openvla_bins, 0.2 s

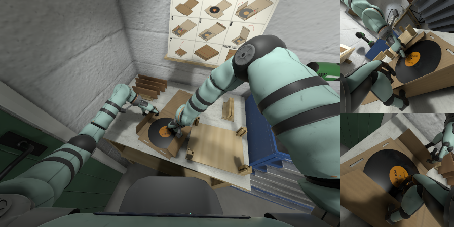R 29 116 640, 25 72 65, -76 -26 59, 27, tips 13 11 91, 13 65 91, 5 37 63. L -109 14 669, 16 61 78, -98 -2 21, 27, tips 13 -12 90, 13 -67 92, 5 -37 62. Base. Head 1 49. Camera 593, 0 -60 -80

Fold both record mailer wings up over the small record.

128 128 128 128 128 128 89 127 128 128 128 129 128 128 128 128 133 130 122 128 127 127 81 128 128 128 128 128 128 128 128 128 128 128 128 128 128
